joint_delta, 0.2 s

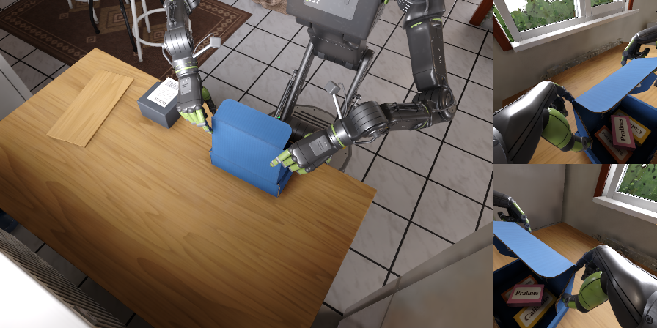R joints 65 43 -60 89 81 -50 24, 585 -110 191, -5 48 -88, 93 35 14, 30, tips 14 15 124, 15 78 125, 6 43 74, -10 40 66, -22 39 60. L joints 51 35 -36 91 69 -64 21, 581 114 190, -3 -49 -87, -93 33 -15, 49, tips 14 -2 124, 15 -90 126, 6 -43 74, -10 -40 66, -21 -39 60. Torso joints 404. Base. Camera 1035 262 918, -45 -26 -85, -51 86 0

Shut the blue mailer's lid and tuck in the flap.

R477518492565435531559499t500500500i500499500m500500500r500500500l500500500 L464515495567451524537499t502499500i500500500m500500500r500500500l500500500 B500500500
